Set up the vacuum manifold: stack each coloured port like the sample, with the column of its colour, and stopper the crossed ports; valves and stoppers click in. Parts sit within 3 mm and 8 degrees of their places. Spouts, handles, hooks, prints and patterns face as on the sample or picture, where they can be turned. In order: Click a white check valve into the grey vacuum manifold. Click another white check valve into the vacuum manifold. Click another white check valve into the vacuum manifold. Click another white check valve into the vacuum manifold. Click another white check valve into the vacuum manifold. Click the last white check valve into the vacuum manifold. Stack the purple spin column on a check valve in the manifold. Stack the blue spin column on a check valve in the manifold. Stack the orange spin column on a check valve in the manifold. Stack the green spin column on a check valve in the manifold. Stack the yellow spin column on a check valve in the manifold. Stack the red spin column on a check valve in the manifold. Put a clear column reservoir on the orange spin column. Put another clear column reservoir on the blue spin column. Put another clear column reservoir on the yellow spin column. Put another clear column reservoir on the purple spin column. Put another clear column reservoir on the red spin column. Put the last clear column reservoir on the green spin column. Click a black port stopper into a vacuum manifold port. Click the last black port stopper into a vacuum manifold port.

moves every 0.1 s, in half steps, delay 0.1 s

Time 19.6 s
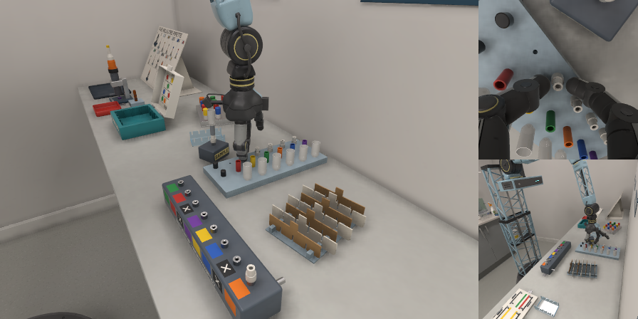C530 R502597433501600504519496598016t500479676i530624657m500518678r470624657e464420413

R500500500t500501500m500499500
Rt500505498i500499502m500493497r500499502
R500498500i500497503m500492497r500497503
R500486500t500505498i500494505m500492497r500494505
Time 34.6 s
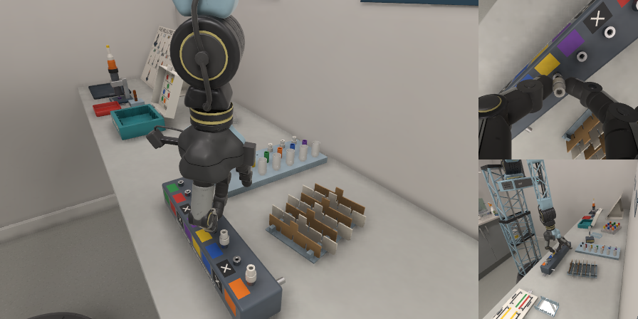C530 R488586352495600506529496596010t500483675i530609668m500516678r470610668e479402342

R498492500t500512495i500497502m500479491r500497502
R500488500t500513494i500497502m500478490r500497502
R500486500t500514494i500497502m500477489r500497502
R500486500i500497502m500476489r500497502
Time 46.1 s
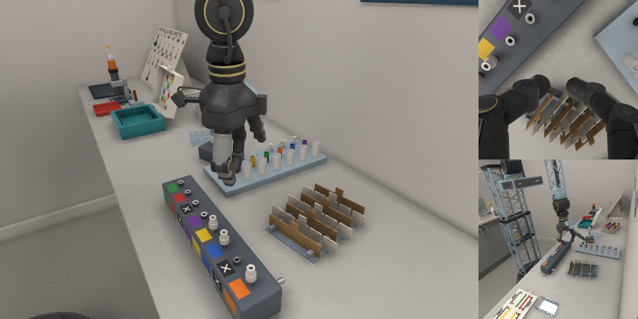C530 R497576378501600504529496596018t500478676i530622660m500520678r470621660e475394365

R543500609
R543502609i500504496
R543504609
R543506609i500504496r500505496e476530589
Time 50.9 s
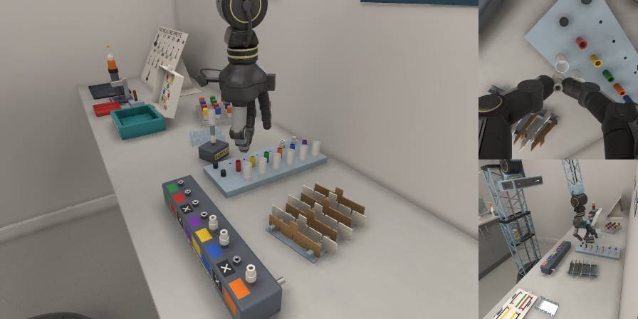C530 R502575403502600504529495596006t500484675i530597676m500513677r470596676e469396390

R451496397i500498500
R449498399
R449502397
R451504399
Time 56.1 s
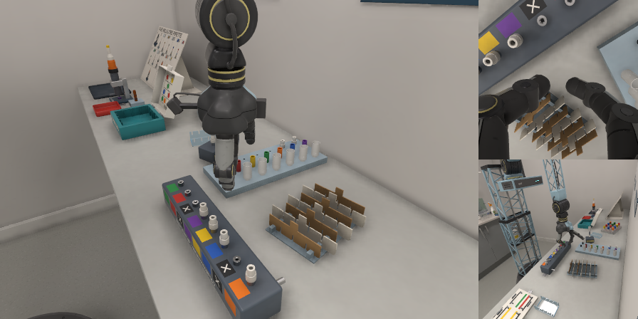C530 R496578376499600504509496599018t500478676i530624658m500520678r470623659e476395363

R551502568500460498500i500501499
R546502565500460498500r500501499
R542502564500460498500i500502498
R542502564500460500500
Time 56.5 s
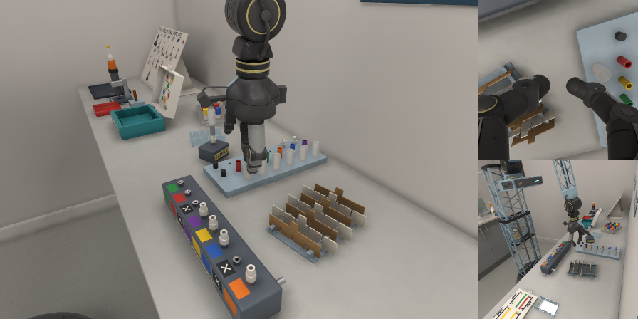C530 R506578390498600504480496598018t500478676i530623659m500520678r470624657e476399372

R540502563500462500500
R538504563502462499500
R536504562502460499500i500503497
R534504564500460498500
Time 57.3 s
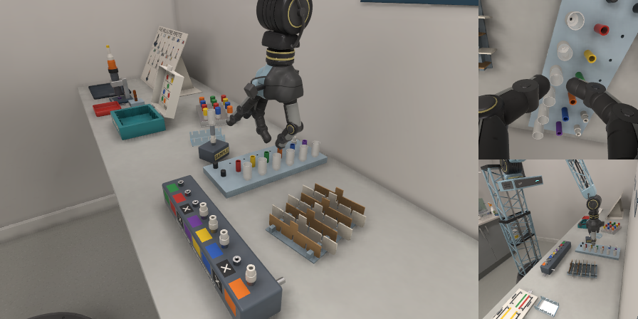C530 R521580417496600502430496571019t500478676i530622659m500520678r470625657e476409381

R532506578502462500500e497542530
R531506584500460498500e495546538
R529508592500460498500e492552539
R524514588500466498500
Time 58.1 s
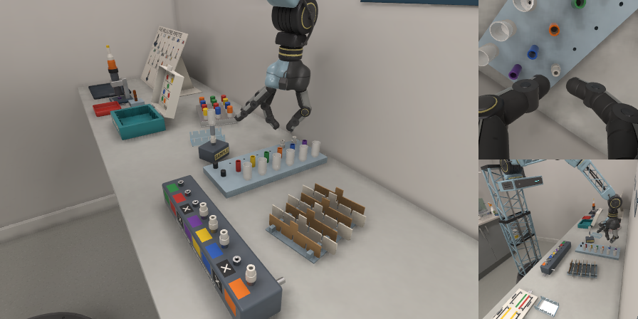C530 R531584448495600501406495534019t500478676i530622659m500520678r470625657e474430394

hold
R500500500
hold
R500502500
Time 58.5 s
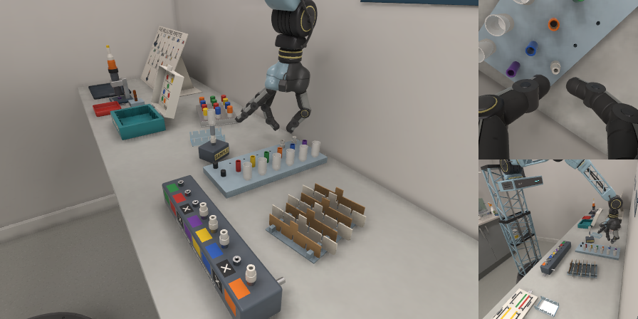C530 R531586449496600502406496534019t500478676i530622659m500520678r470625657e474433395

R500518500
R500534500
R500544498
R500542500
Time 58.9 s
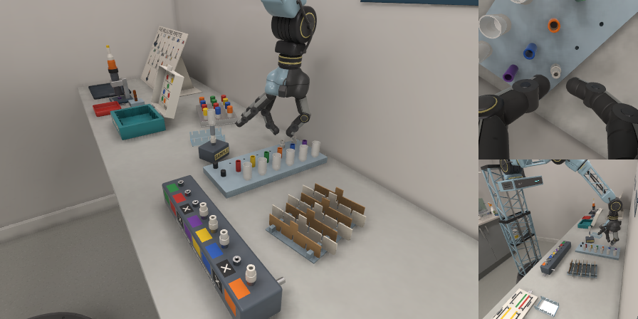C530 R531590449496600502406495534019t500478676i530622659m500520678r470625657e474436396

R500534500
R500524500
R500512500
hold
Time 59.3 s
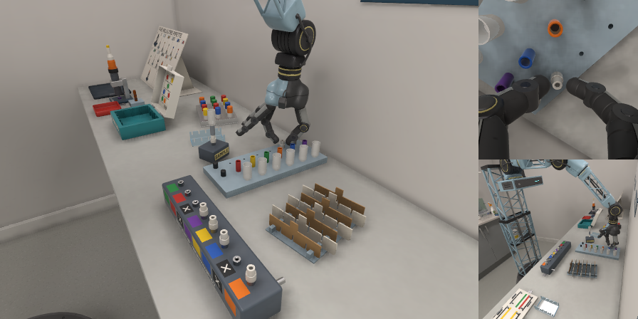C530 R531597449496600502406495534019t500478676i530622659m500520678r470625657e473444396

R500500500
hold
Rt500501500i500502498m500499500
R500502498t500504500m500496500
R502502499
R502502499t500504500m500496500
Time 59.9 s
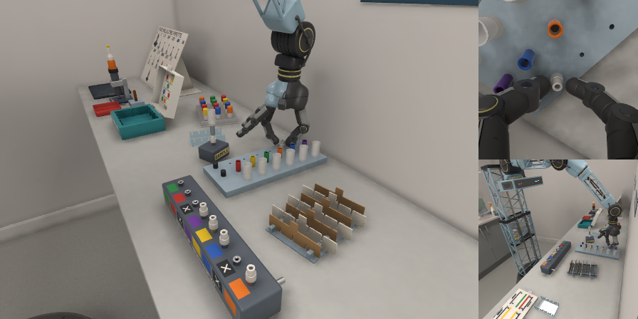C530 R531597449496600502406496534015t500480676i530622660m500518678r470625657e473444396

Rt500504500m500496500
Rt500500501m500499500
R500498500t500504498i500502498m500493497r500497503
R500486500i500499500r500494505
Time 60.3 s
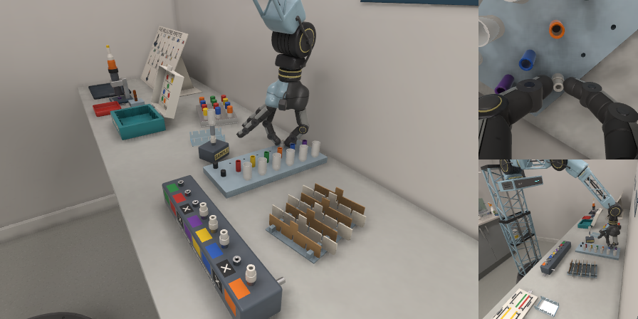C530 R532597449496600502406496534010t500482676i530621660m500516678r470625657e473445396

R499472498t500505498i500499501m500492497r500493506
R498458491t500505499i500499501r500493505
R493450480i500500499m500492498r500493505
R485442461t500506498i500499501m500491497r500493505
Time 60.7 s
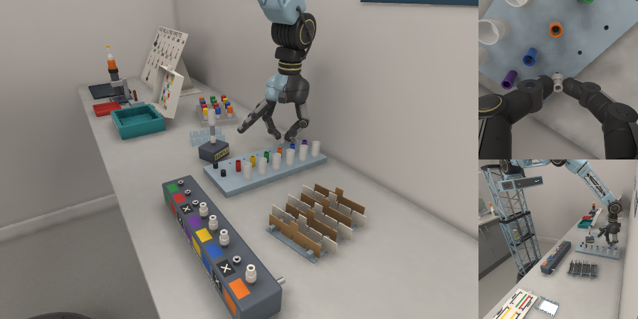C530 R531591448496600502406496534007t500483675i530618663m500514677r470617663e474439395

R476440440t500507497i500498502m500489496r500494504
R465446423t500508497i500493505m500488495r500494504
R458452418t500508497i500496503m500487495r500494504
R451462416t500509496i500496503m500486494r500494504
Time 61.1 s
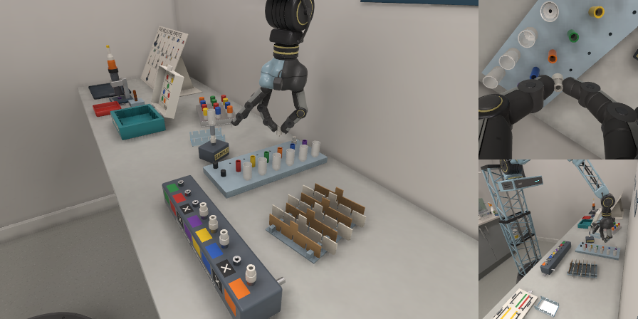C530 R526580435497600502406496534007t500484675i530614666m500514678r470609668e475421389

R446466419t500510496i500495503m500485493r500494504
R442474418i500495503m500484493r500494503
R440478417t500511496i500496503m500483493r500495503
R436486418t500512495i500494503m500482492r500495502
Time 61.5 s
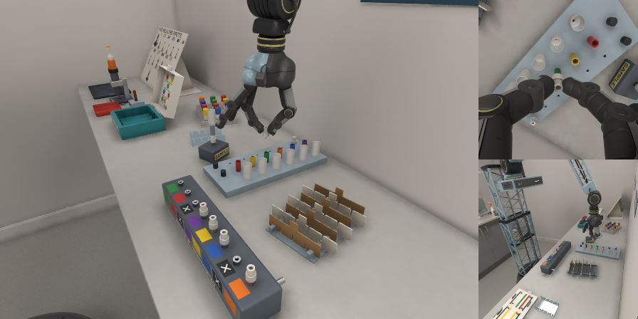C530 R515573418497600502406496534006t500484675i530608670m500513677r470602673e475404380

R433488422i500495503m500481492r500495502
R430492425i500498501
R427496427i500496502r500497501
R425502428
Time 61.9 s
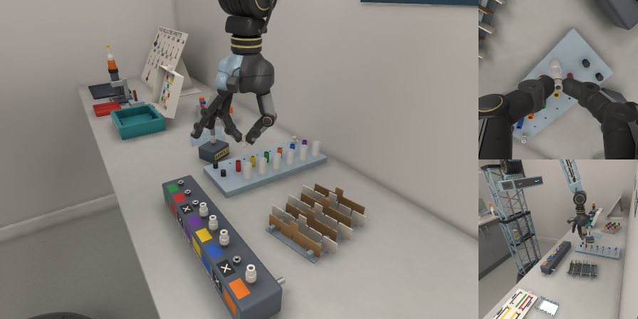C530 R500571402497600502406496534006t500484675i530605672m500513677r470597675e474394374

R422506431
R421510435i500496502r500499501
R420514441
R424522450
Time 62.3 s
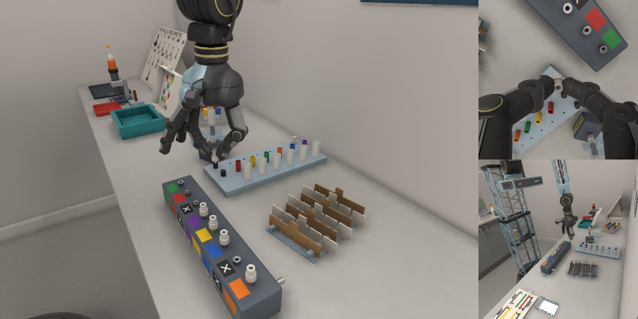C530 R484573388497600502406496534006t500484675i530599675m500513677r470595676e472390372

R434526459498500501500i500497501
R453528472
R473526485
R489516495
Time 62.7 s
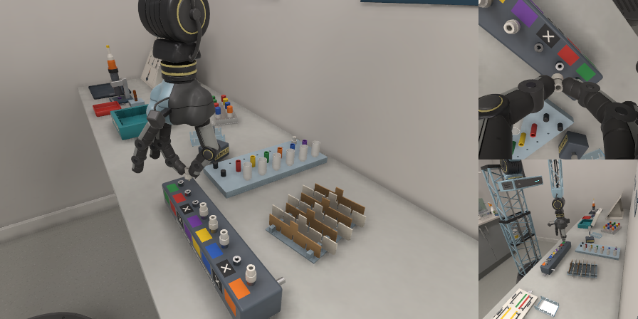C530 R472578380496600502406496534006t500484675i530596676m500513677r470595676e472393377

hold
hold
hold
hold
R501510502504500501500
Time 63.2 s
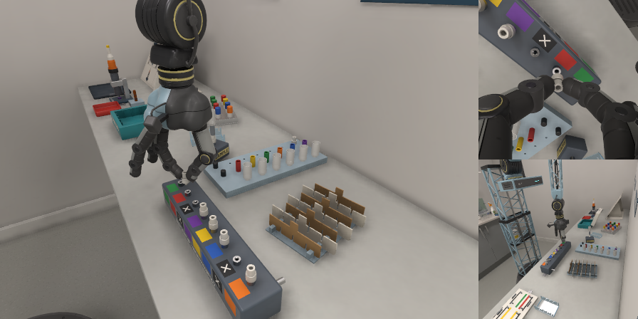C530 R471579380496600501406496534006t500484675i530596676m500513677r470595676e472395379

R501520502506500501500
R500522500
R500518500
R498516501
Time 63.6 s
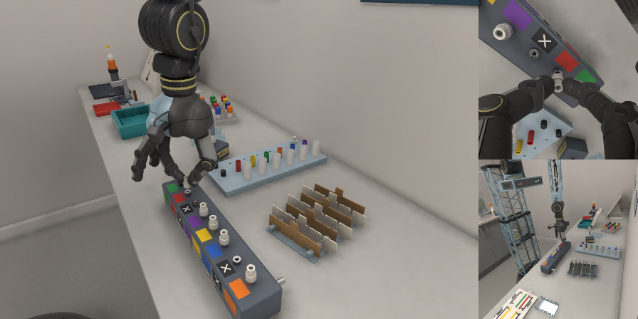C530 R472583380495600504406494534006t500484675i530596676m500513677r470595676e474398376

R498514500
R500508500
hold
hold
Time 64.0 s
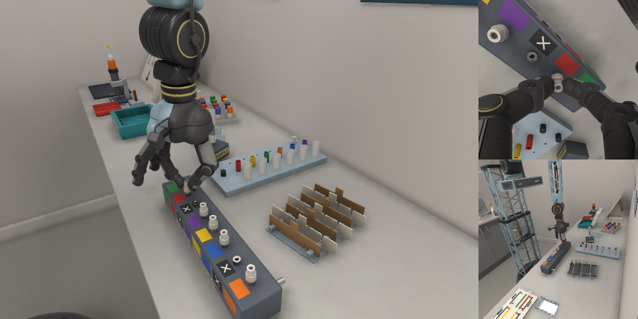C530 R472585380495600504406494534006t500484675i530596676m500513677r470595676e475401376

R500500500
R500502500t500514494i500499500m500478490
R499508498t500518492m500473486
R499516498
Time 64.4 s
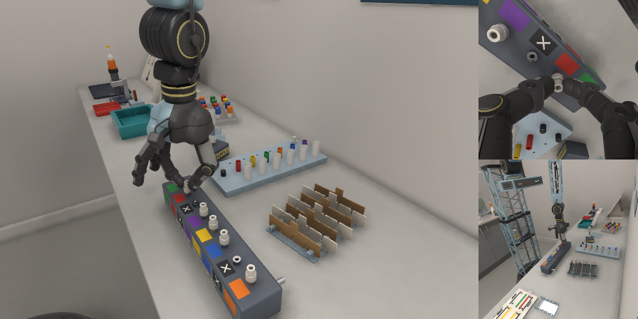C530 R472586380495600504406494534005t500484675i530595676m500513677r470595676e475401376

R496522499m500473486
R496528499t500518492m500471486
R496528499m500471486
R496522499m500472487
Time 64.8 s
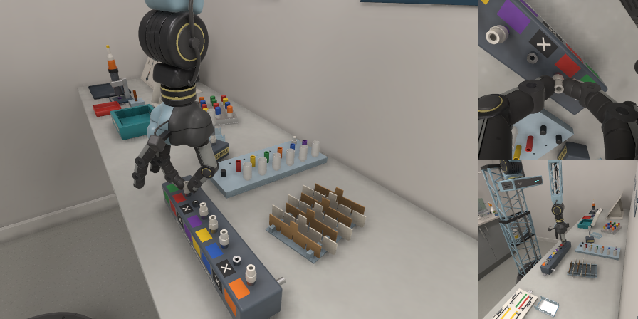C530 R472586380496600504406495534005t500485674i530594676m500513676r470595676e475402377

R498508500t500516494i500501500m500474488r500501500
R498492500t500515494i500502499m500475489r500502499
R500492500
R500494500t500517493i500502499m500474487r500502499
R500494500t500518492m500473486
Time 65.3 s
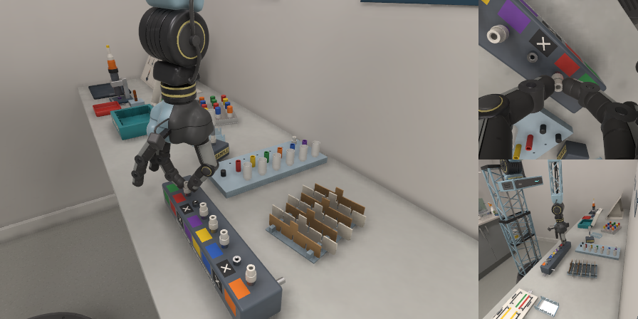C530 R472586380495600504406494534005t500484675i530596675m500513677r470596676e475401376

Rm500472485r500500499
Rt500514494i500499500m500478490r500499500
Rt500505498i500499500m500492497
R500496500t500499500m500501500r500501500
R500498500i500501500
Rt500499500
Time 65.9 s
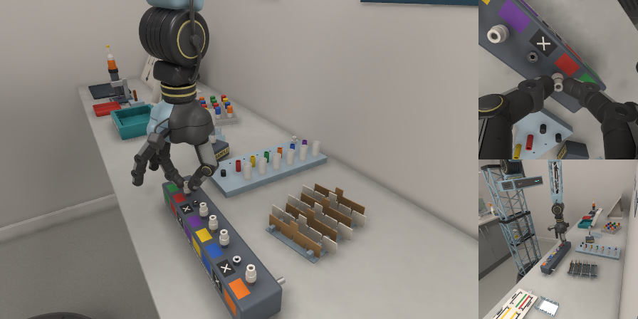C530 R472585380495600504406494534008t500483676i530596675m500515678r470597675e475401376

Rm500500499
R498496500t500497499m500502499
R498482500t500496499m500503499
R502468500m500503500
R518466509t500498500i500508496r500507496
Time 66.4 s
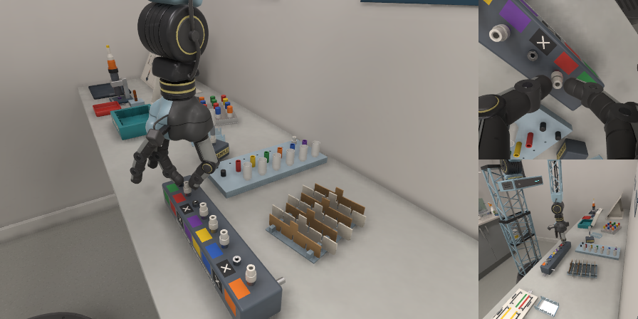C530 R472583380495600504406494534014t500480675i530597675m500517677r470597675e475399376

R536474519502500500500t500499501i500516491m500502501r500515491
R560486533i500519488r500516490
R576492543502500499500t500499501i500516489r500515490
R581496555502498499500i500512491r500511493e508512483
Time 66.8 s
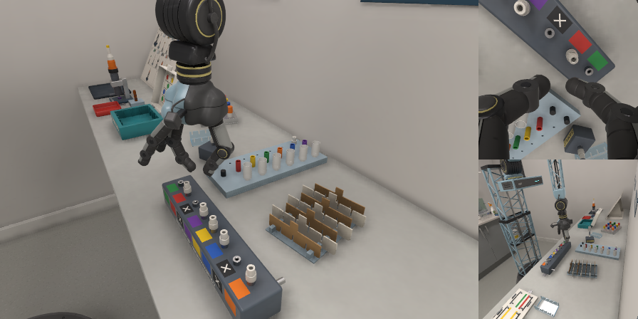C530 R481578385495600505406494533018t500478676i530613666m500519678r470611667e474394371

R584498562502498499500i500508493r500508494e509518490
R583502566505498497500i500505496r500507495e510526494
R580504567
R577504571505498497500i500502499
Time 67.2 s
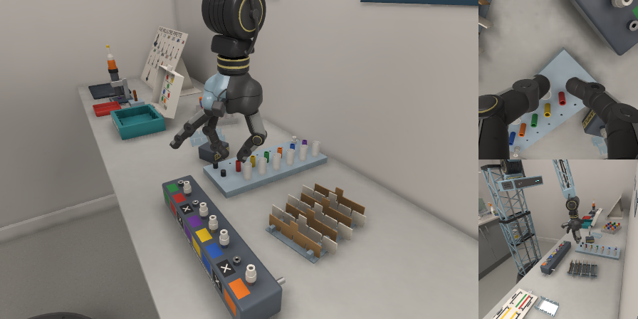C530 R498578398496600507405494532018t500478676i530624658m500519678r470622659e476398368

R576504574505498497500r500501499
R574504574505498497500
R574504578505498497500
R569506579505498497500
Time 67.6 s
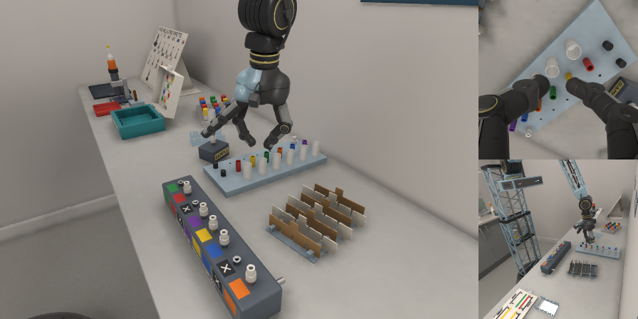C530 R514579413497600509405494531018t500478676i530624658m500519678r470624657e478406368

R566506582505498497500i500501499
R566506584505498497500
R563506586505498497500
R559510587
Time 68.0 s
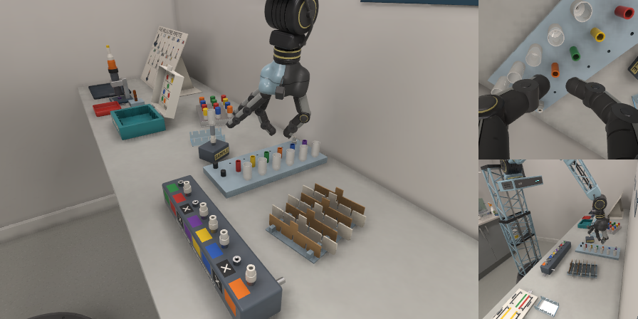C530 R528580430498599512404494529018t500478676i530623658m500519678r470624657e479417373

R555510588503500497500i500502498
R546514581503500495500
R538516573
R524520551
